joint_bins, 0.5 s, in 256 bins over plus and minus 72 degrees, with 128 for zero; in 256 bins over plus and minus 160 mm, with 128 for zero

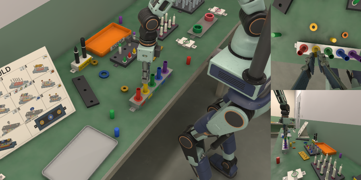R joints -44 27 12 118 -8 35 31, 277 344 111, 0 2 -100, 50 -86 -1, 11. Torso joints 373. Base. Camera -388 1126 1051, 48 -52 -70, -73 -68 1

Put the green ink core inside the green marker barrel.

128 128 128 128 128 128 128 46 128 128 128 128
